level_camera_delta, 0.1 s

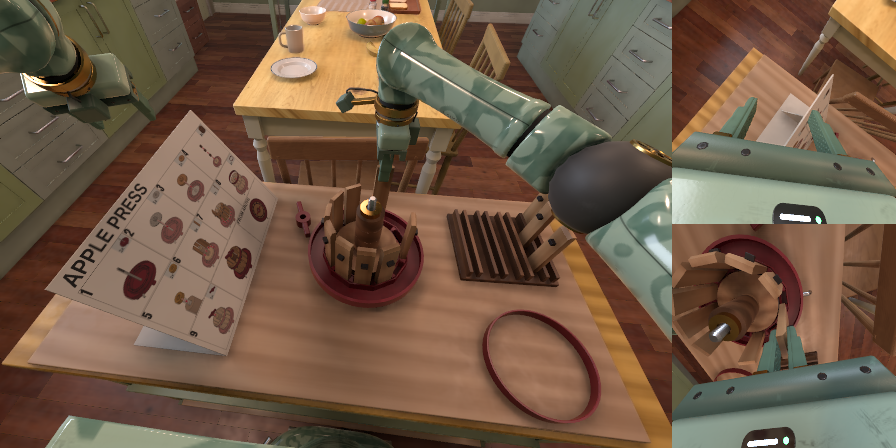R 96 376 429, 0 100 0, 7 0 100, 11. L -365 262 442, -18 82 54, 95 -1 32, 72. Base. Head 7 52. Camera 596, 0 78 62, 100 0 0

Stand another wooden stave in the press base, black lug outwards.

R486516502500508500489 L500500500 B500500500
